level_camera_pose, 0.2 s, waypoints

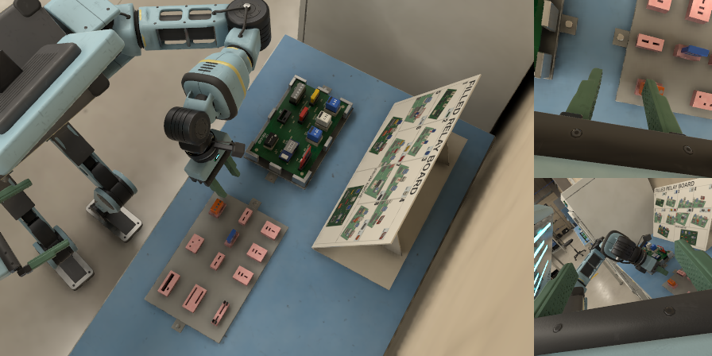R -375 1189 438, 81 7 58, 54 30 -79, 110. L -82 1516 637, 35 92 -20, -49 0 -87, 46. Base. Camera 1591, 0 92 39, 100 0 0
R406797360581507558554530421110 L480879409535592480451500413046 B500500500

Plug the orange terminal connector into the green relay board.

L475880402534592480450500413046
